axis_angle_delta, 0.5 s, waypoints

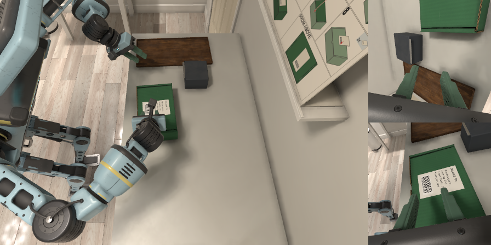R 570 -76 149, -2 77 -64, 100 2 -1, 40. L 537 185 184, 65 2 -76, -74 23 -63, 40. Base. Camera 634 -534 898, 7 48 -87, 99 -10 3

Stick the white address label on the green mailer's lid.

right position: 0.1 -7.4 3.7; rotation: -0.13 0.52 0.84 0.2
left position: 0.0 0.0 0.0; rotation: -0.27 0.69 0.67 0.1
base: 0.0 0.0 0.0
